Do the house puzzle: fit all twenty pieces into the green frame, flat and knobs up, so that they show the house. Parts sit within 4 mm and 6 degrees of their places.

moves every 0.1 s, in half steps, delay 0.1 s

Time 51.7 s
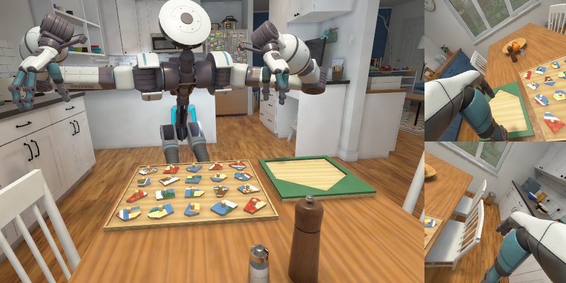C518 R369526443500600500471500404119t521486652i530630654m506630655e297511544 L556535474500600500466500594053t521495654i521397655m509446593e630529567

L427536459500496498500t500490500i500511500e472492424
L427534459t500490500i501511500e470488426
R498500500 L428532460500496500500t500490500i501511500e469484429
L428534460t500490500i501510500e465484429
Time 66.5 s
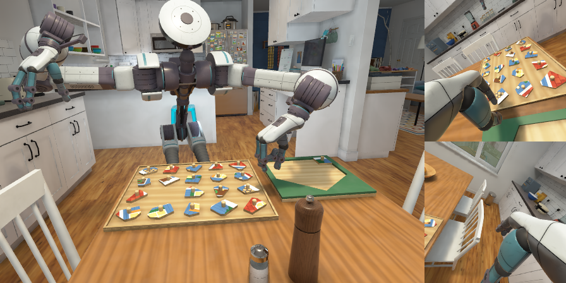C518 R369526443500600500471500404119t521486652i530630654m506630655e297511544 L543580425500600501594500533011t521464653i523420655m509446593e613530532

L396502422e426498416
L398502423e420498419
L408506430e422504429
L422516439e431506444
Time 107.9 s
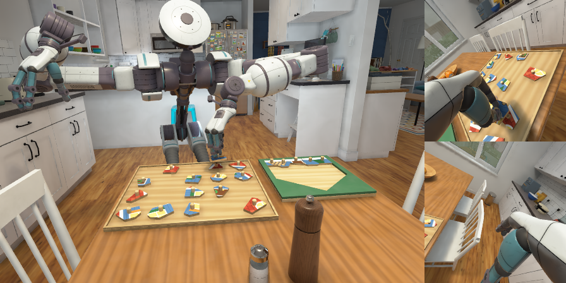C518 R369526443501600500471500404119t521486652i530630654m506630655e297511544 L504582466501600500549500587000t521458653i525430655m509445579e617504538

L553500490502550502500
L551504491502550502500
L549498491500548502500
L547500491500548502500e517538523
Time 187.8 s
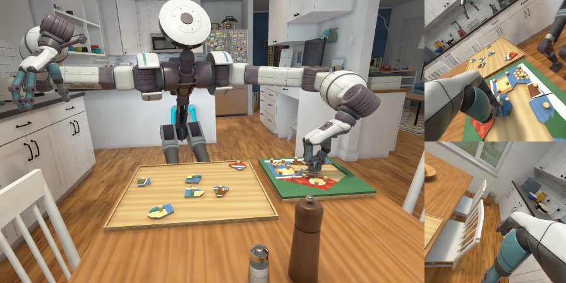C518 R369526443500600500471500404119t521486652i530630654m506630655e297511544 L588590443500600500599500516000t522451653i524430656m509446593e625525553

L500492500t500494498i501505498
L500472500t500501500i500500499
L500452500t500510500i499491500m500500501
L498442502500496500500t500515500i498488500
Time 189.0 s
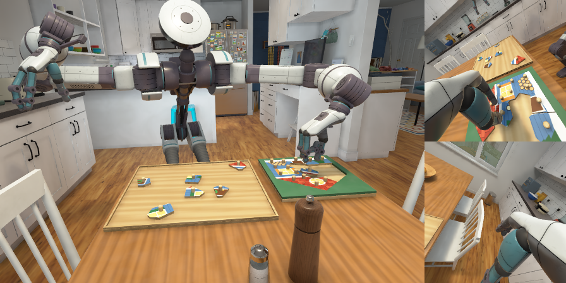C518 R369526443500600500471500404119t521486652i530630654m506630655e297510544 L585583446501600500595499530011t521464654i523420655m509445593e628522560

hold
L500500500
hold
hold
L502508500
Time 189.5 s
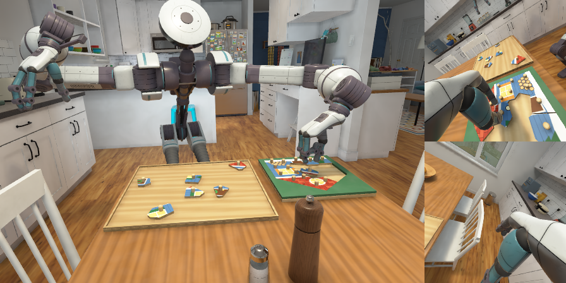C518 R369526443500600500471500404119t521486652i530630654m506630655e297510544 L585583446500600500595500531010t521464654i523420655m509445593e628523560

L502518500t500496499i500501500
L502524500t500493499i500505500
L500524500t500494500e500504498
L500522500t500496500i501505500e500502498
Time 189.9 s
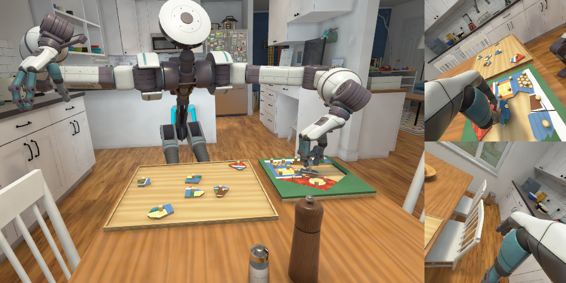C518 R369526443500600500471500404119t521486652i530630654m506630655e297510544 L585587446500600500595500531005t521459653i523423655m509445593e628524560

L500518500t500497500i501505500e500502498
L500512500t500496500i501505500
L500508500t500496500i500505500
Lt500499499i500502499
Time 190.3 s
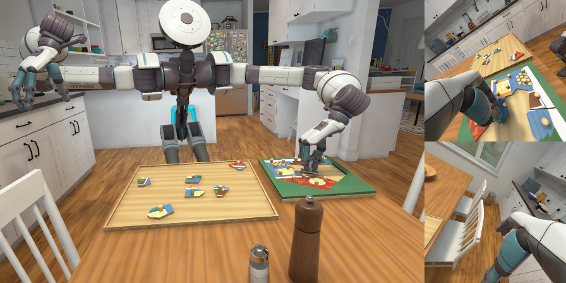C518 R369526443500600500471500404119t521486652i530630654m506630655e297510544 L585590446500600500595500531000t521456654i524428655m509445593e627525560

Lt501495498i501505498m500500498
Lt501491497i501508497m500501496
L500498500
L500474500i501509497m500500496
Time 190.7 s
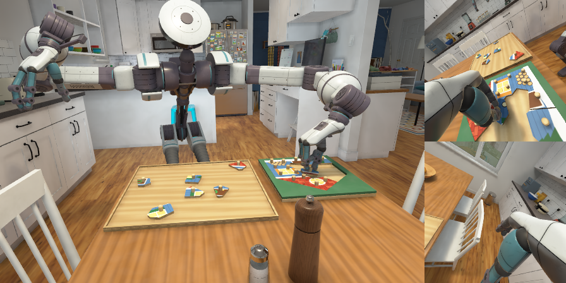C518 R369526443500600500471500404119t521486652i530630654m506630655e297510544 L585590446500600500595500531000t521456653i524428655m509446590e627525560

L502450498500498500500m500500496
L507446493500488500500t501495499i501505499m500500496
L510464490500478500500t500497499i500503499m500500496
L514500487500474500500t499504502i499495502m500500507
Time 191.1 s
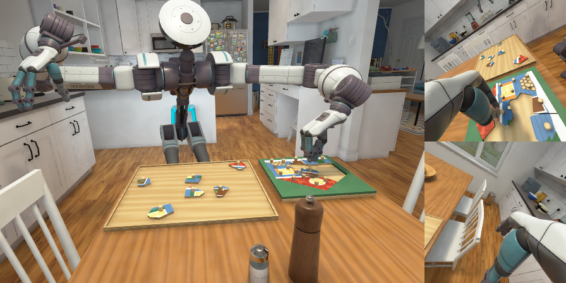C518 R369526443500600500471500404119t521486652i530630654m506630655e297510544 L586582445500600500593500536000t522451652i525434653m509446585e628522560

L511516492500482500500t500501502i500499502
Lt500499501i500500501e501498504
Lt500495500i500505500
L498498500t500496499i500504499
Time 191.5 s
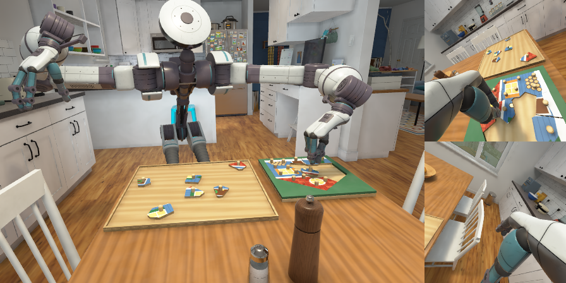C518 R369526443500600500471500404119t521486652i530630654m506630655e297510544 L588583444500600500589500546000t521452653i525432655m509446592e628522562

Lt500493498i501507498m500500497
Lt501490497i502510497m500501496
Lt501495499i501504499
Lt500499499i500502499m500500499
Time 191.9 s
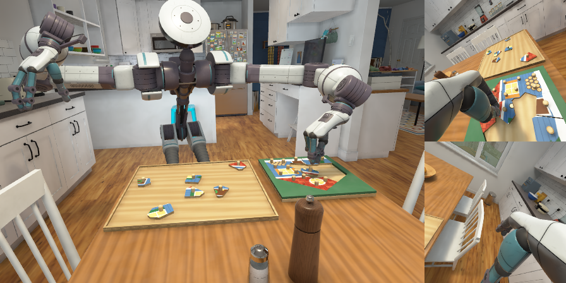C518 R369526443500600500471500404119t521486652i530630654m506630655e297510544 L588583444500600500589500546000t521449653i525434655m509446590e628522562

L498500500500498500500t500507500i499494500m500499502
L496500503500494500500t500513500i498487500m500499504
L495500505500488500500t500513500i498486500
L495500507500486500500i499491500
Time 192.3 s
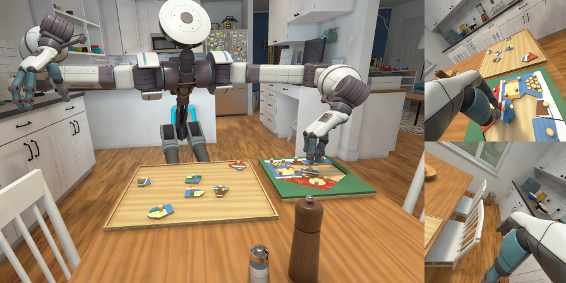C518 R369526443500600500471500404119t521486652i530630654m506630655e297510544 L587583444500600500588500548002t521458653i524426655m509446592e629522563

L494500509500484500500
L493500507500484500500
L495502507500486500500
L497502505498490500500
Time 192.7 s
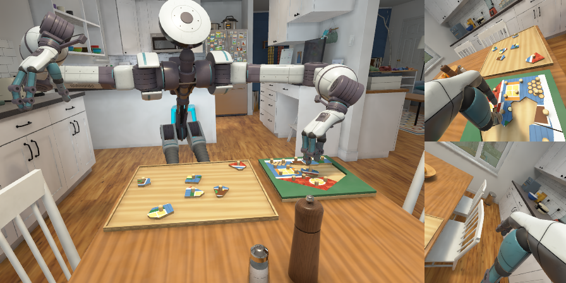C518 R369526443500600500471500404119t521486652i530630654m506630655e297510544 L586583446500600500582500558011t521464653i523420655m509446593e630521567

L498502502498494500500
L498502502
L498502500500498500500
hold
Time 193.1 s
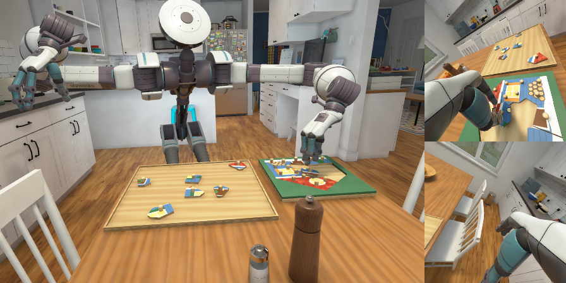C518 R369526443500600500471500404119t521486652i530630654m506630655e297510544 L585584446500600500579500561011t521464653i523420655m509446593e631521569

L500500500
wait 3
L502508500
L502516500t500498500i500503500
L502522502t500495500i500506500
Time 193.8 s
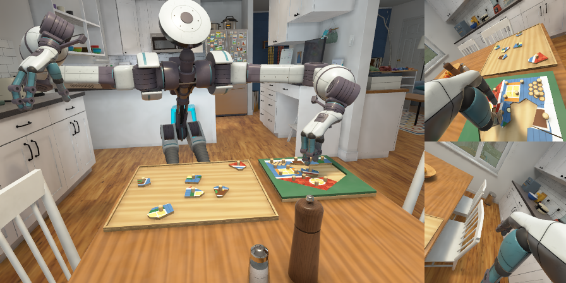C518 R369526443500600500471500404119t521486652i530630654m506630655e297510544 L585584446500600500579500562011t521464653i523420655m509446593e631521569

L502524502
L502520500t500496500i501506500e500500498
L500516500t500496500i501506500
L498510500t500496500i501506500
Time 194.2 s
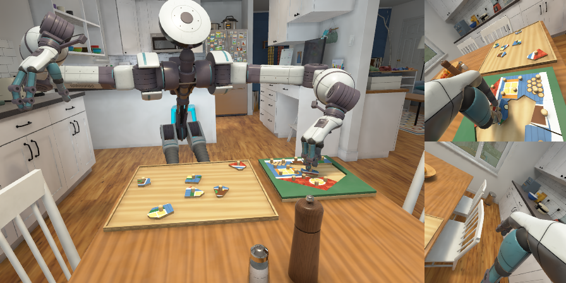C518 R369526443500600500471500404119t521486652i530630654m506630655e297510544 L586589446500600500579500562003t521459653i524426655m509446593e630523569

Lt500496500i501506500
L500504500t500499500i500504499
Lt501495498i501507497m500500498
Lt501491497i501510496m500501496
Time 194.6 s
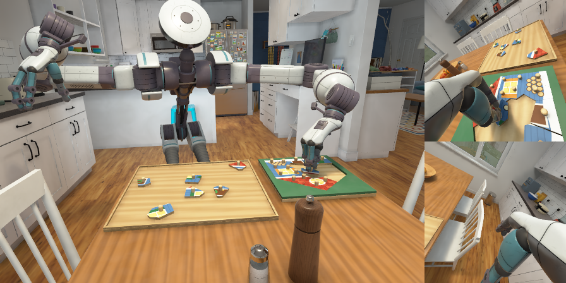C518 R369526443500600500471500404119t521486652i530630654m506630655e297510544 L586590446500600500579500562000t521458654i524430656m509446593e630523569

L502498500
L500474500m500500496
L502450498500498500500m500500496
L505448493500490500500t501495499m500500496
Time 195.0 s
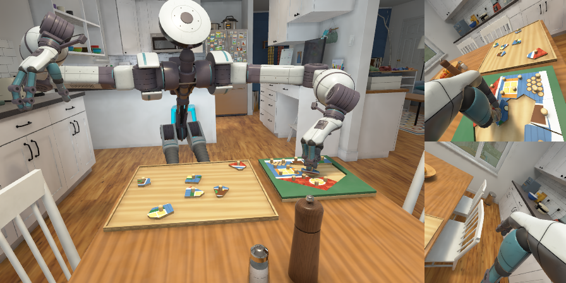C518 R369526443500600500471500404119t521486652i530630654m506630655e297510544 L586588446500600500579500562000t521455652i525434654m509446589e631522569

L510464488500480500500t501496499i501504499m500500496
L512500486500476500500t500503501i500496501m500499507e501488504
L506514491500484500500t500500501i500499501
L501512496t500498501
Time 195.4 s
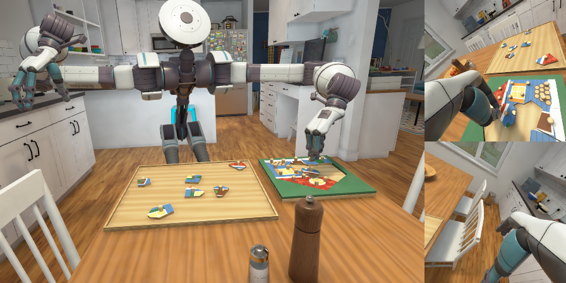C518 R369526443500600500471500404119t521486652i530630654m506630655e297510544 L587581444500600500571500570000t522453652i525436654m509446586e631519570

hold
L500500500t500496500i500501500
R500500500 Lt500502500i499495500
L500500502500498500500t500506500i499492500
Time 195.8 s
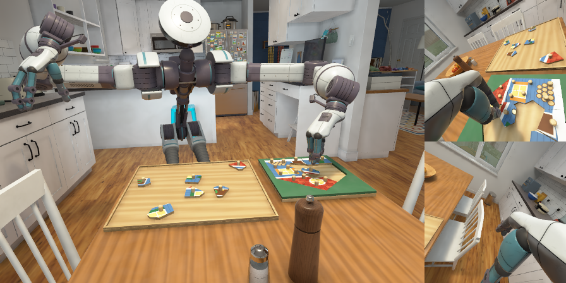C518 R369526443500600500471500404119t521486652i530630654m506630655e297509544 L588583444500600500569500572000t522452653i525434655m509445593e631519570

L499500504500494500500t500509500i498488500
L495500507500486500500t500510500i499489500
L494500509500482500500i499493500
L494500511500480500500
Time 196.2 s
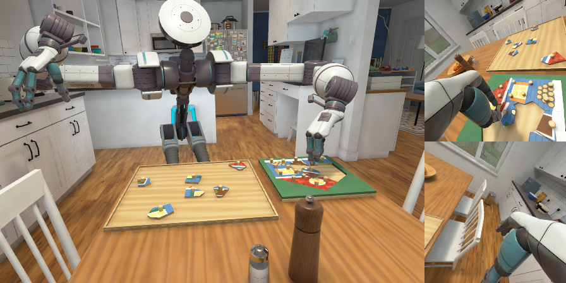C518 R369526443500600500471500404119t521486652i530630654m506630655e297509544 L587583445500600500565500576005t521460653i524423655m509445593e631519572

L496502511500482500500
L496504509500486500500
L497506505500490500500
L498504502
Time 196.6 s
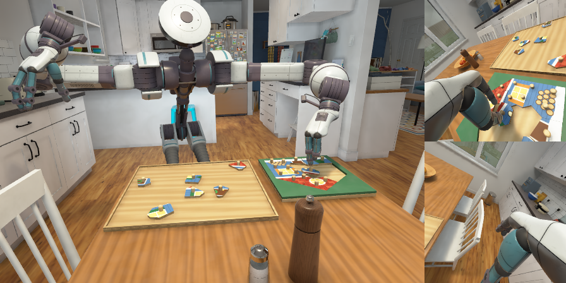C518 R369526443500600500471500404119t521486652i530630654m506630655e297509544 L586583447500600500555500583010t521464653i523420655m509445593e632518575

hold
hold
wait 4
L502508502
L502516502t500498500i500502500
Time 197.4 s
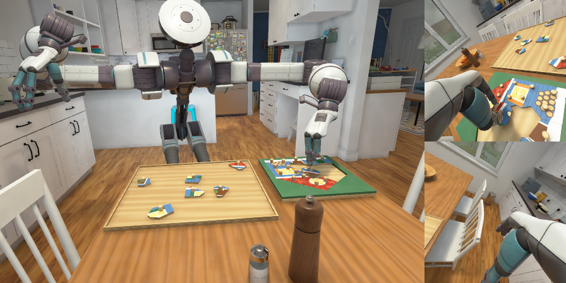C518 R369526443500600500471500404119t521486652i530630654m506630655e297509544 L586584447500600500553500585011t521464653i523420655m509445593e632518576

L502522502t500494500i501505500
L500524500
L500522500t500495500i501505500
L500516500t500496500i500505500e500498498
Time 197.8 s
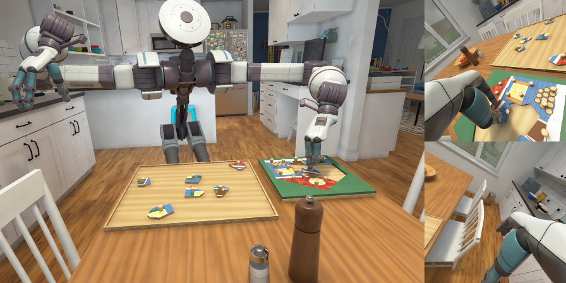C518 R369526443500600500471500404119t521486652i530630654m506630655e297509544 L587588447500600500553500585004t522459653i524424655m509445593e632520576

L500510500t500496500i500505500
L500506500t500496500i501505500
L500506500t500498499i501503499
Lt500494498i501506498m500500497
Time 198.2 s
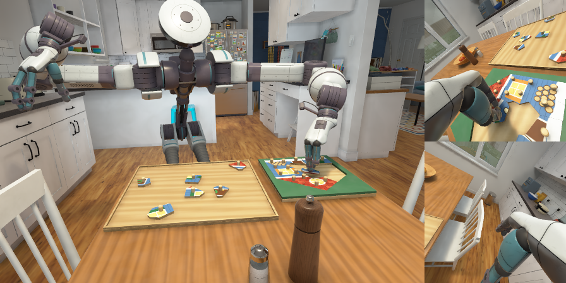C518 R369526443500600500471500404119t521486652i530630654m506630655e297509544 L586590447500600500553500585000t521457654i524428656m509445593e632520575

Lt501491496i501509496m500501496
L500500500t501491497
L500482500t501490497i502510497m500500496
L500462500500498498500m500500496
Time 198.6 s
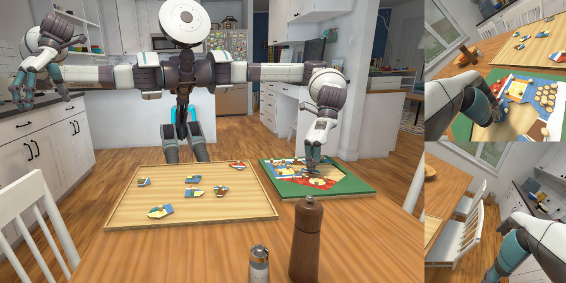C518 R369526443500600500471500404119t521486652i530630654m506630655e297509545 L587590447500600500553500585000t521456653i524428655m509446589e632520575

L502450498500492498500m500500496
L503454493500482500500m500500496
L507472484500472500500
L507498482500464500500i501509497m500500496e499486496
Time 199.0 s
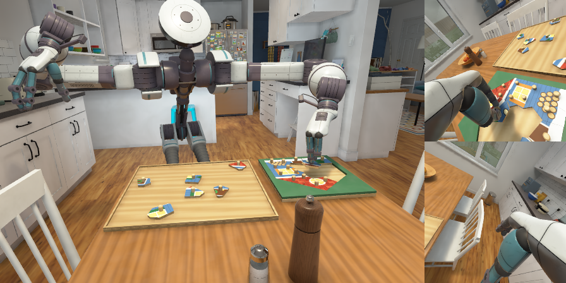C518 R369526443500600500471500404119t521486652i530630654m506630655e297509545 L587582447500600500548500588000t521456653i525429655m509446584e632517577

L506526487500470500500
L502540491500480500500t503491498m500499497
L502538498
L502524500t500495499m500499498
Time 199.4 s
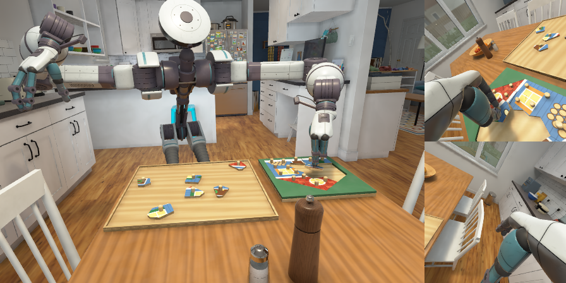C518 R369526443500600500471500404119t521486652i530630654m506630655e297509544 L588585444500600501529500596000t522451652i525433653m509445580e632516575

L502510500498500498500t500496499
Lt499502502i499497502m500501514
Lt500500502i499499502
Lt500499501i500501501
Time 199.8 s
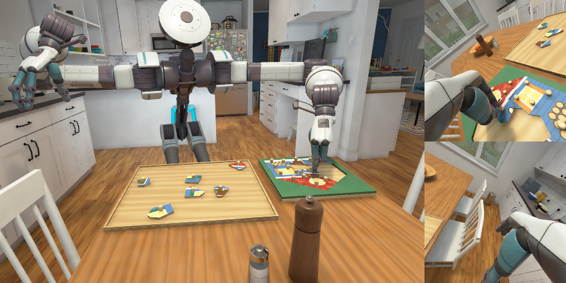C518 R369526443500600500471500404119t521486652i530630654m506630655e297509544 L588588443500600500528500596000t521450652i525433654m509445581e632518575

L500494500t500504500i499496500
L500476500t500508500i499492500
L500458500t500512500i498489500
L498450502500498500500t500510500i499491500
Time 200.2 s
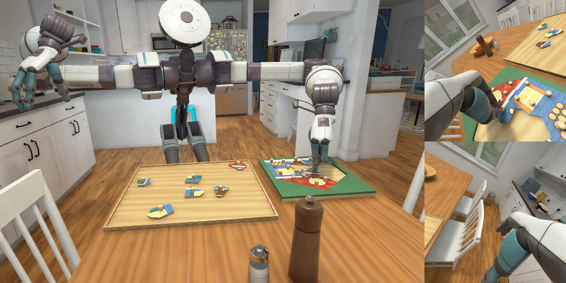C518 R369526443500600500471500404119t521486652i530630654m506630655e297509544 L588586443500600500528500596000t521454653i524429655m509446593e632517576

L494456503500494500500
L491476504500490500500
L489500506500488500500
L489522506502488500500
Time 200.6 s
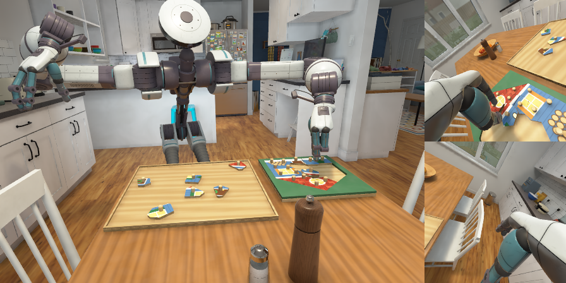C518 R369526443500600500471500404119t521486652i530630654m506630655e297509544 L587578444500600499524501597010t521464653i523420655m509446593e633515577

L491532506502492500500e500502498
L494528503500496500500e500500498
L500516500
hold
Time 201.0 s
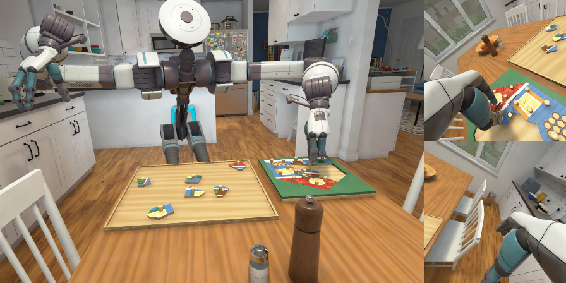C518 R369526443500600500471500404119t521486652i530630654m506630655e297509544 L586583445500600500518500598011t521464653i523420655m509446593e632515577

hold
hold
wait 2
L500508502
L500516502t500497500i500502500
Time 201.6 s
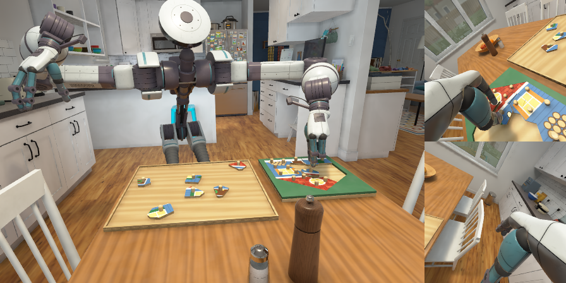C518 R369526443500600500471500404119t521486652i530630654m506630655e297509544 L586584445500600500518500598011t521464653i523420655m509446593e632516577

L500522502t500494500i500506500
L500524500
L500522500t500495500i501506500
L500516500t500495500i501506500
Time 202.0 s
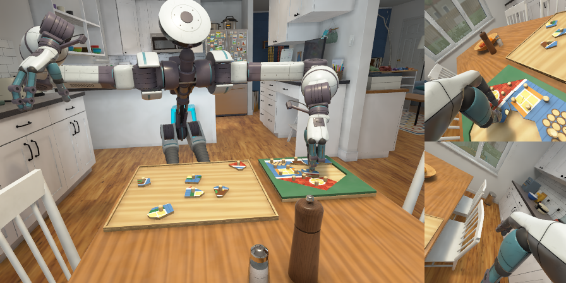C518 R369526443500600500471500404119t521486652i530630654m506630655e297509544 L586588445500600500518500598003t521459653i524425655m509446593e632517577

L500510500t500495500i501506500
L500508500t500499500i500503500
Lt501496498i501505498m500500499
Lt501492497i501508497m500501496
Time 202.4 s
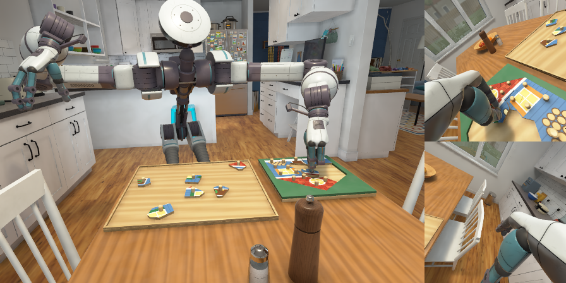C518 R369526443500600500471500404119t521486652i530630654m506630655e297509544 L586590445500600500518500598000t521457654i524428656m509446593e632518576

Lt502490496i502510496
L500496500t501490497m500500496
L500466500m500500496
L502438498m500500496
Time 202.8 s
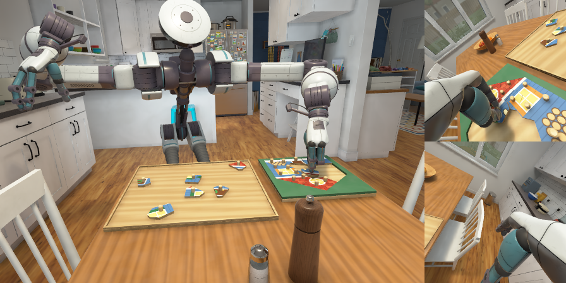C518 R369526443500600500471500404119t521486652i530630654m506630655e297509544 L586590445500600500518500598000t521456653i525429655m509446589e632518576

L509452492500498500500m500500496
L516494489502496500500e499490492
L514528489m500500496
L507542495500498500500
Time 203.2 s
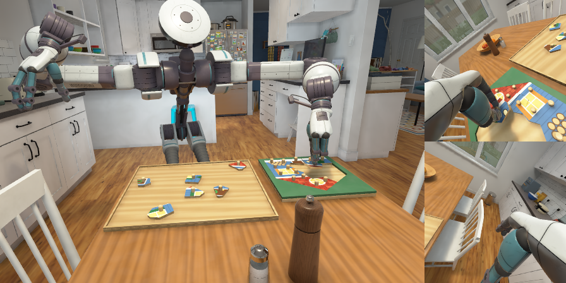C518 R369526443500600500471500404119t521486652i530630654m506630655e297509544 L588583444500600500516500599000t521456653i525429655m509446584e632516576

L500532500m500500496
hold
hold
Lt502490497m500498498
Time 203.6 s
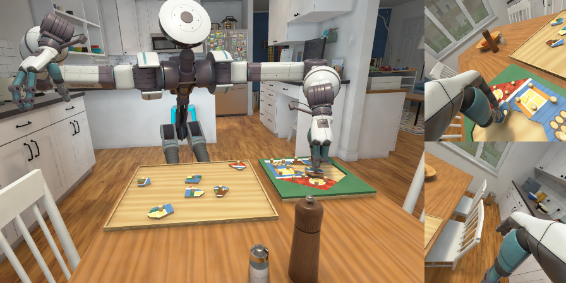C518 R369526443500600500471500404119t521486652i530630654m506630655e297509544 L588588443500600500516500599000t521456653i525429655m509446580e632517575

hold
hold
L502504498500494500500
L502506498500488500500
L500510498500490500500
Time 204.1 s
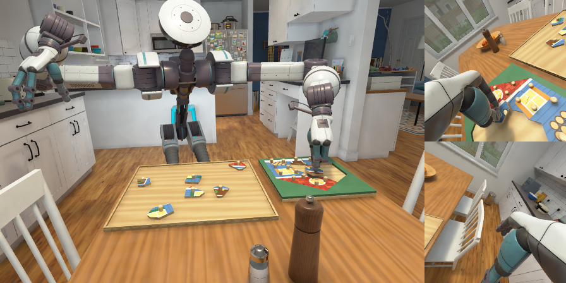C518 R369526443500600500471500404119t521486652i530630654m506630655e297509544 L588589443500600500514500599000t521456653i525429655m509444578e632517575

L498510498
L498510498
L498510500
L496508501t503491498i501509497
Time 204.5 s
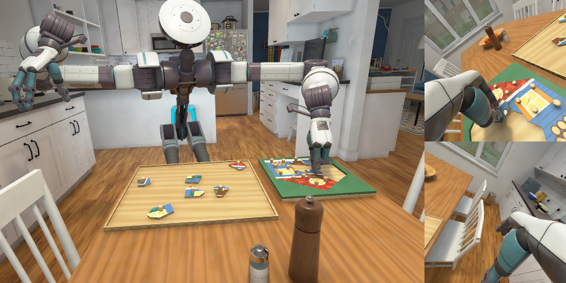C518 R369526443500600500471500404119t521486652i530630654m506630655e297509544 L588590443500600500510500600000t521456653i525429655m509444578e632518575

L496506499
hold
L498500498
hold
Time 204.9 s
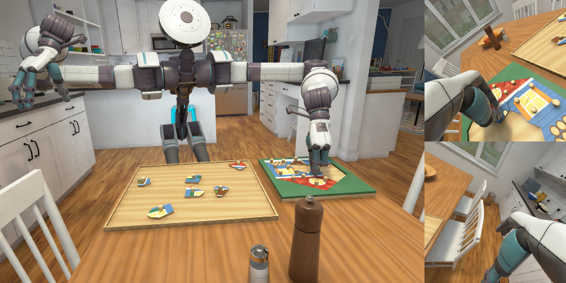C518 R369526443500600500471500404119t521486652i530630654m506630655e297509544 L587592443500600500510500600000t522456653i524429655m509444578e632519574

hold
hold
Lt501495499i501504499
Lt499500500i500501500
L500498500t500501500i500499500
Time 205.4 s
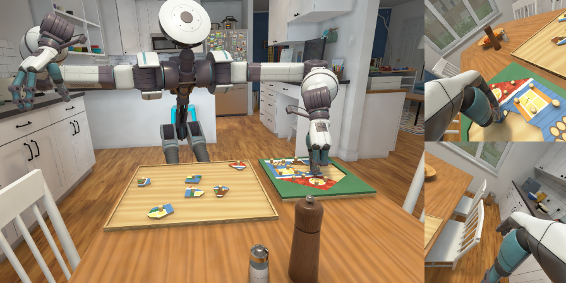C518 R369526443500600500471500404119t521486652i530630654m506630655e297509544 L587592443500600500510500600000t522457653i524429655m509444578e632519574

hold
Lt501501500i500499500
Li500499500
L500496500t500505500i499495500m500500501
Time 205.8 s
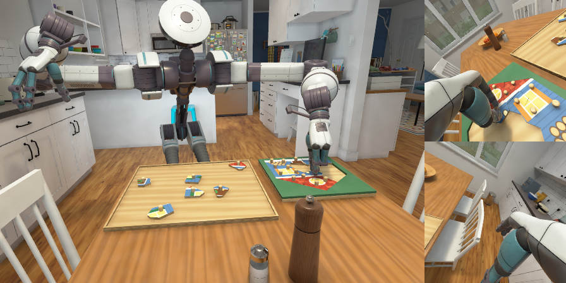C518 R369526443500600500471500404119t521486652i530630654m506630655e297509544 L587591443500600500510500600002t522458653i524427655m509444578e632519574

L500492500t500506500i499493500m500500502
L500478500m500502509
L498466498t500502500m500504508e500486500
L490458500m500501508e500480498
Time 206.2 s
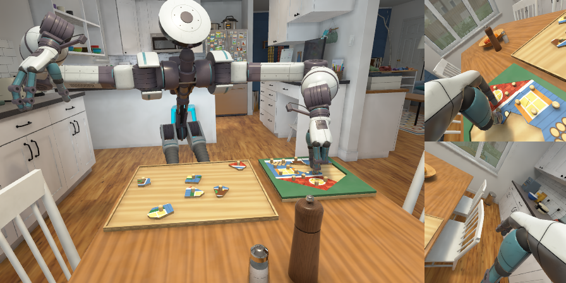C518 R369526443500600500471500404119t521486652i530630654m506630655e297509544 L587588443500600500510500600011t521464653i523420655m509446584e632518574

L474460501m500499505
L437474499500498500500m499498505
L400488498500496500500m499500503
L372498499500496500500m500500502e483496440
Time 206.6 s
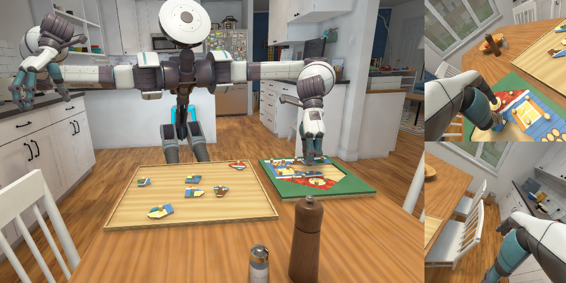C518 R369526443500600500471500404119t521486652i530630654m506630655e297509544 L578581443500600500509500600011t521464653i523420655m509445591e632515573

L362500499502496500500m500500501e479494431
L358500500502496500500m500500501e473496420
L358500500500496500500e466500413
L358502502500496500500e456502404
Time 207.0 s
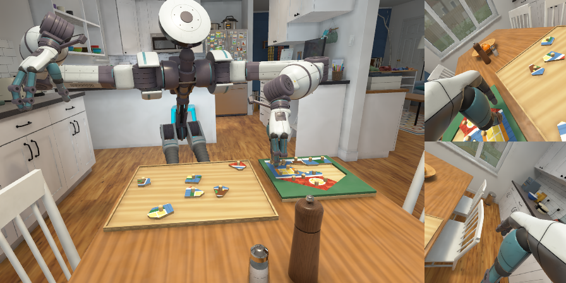C518 R369526443500600500471500404119t521486652i530630654m506630655e297509544 L549581443500600500505500600011t521464653i523420655m508446593e627515559

L358498500500496500500e449502400
L358502502500496500500e440504395
L358500500500496500500e434506396
L358498500500496498500e423502392
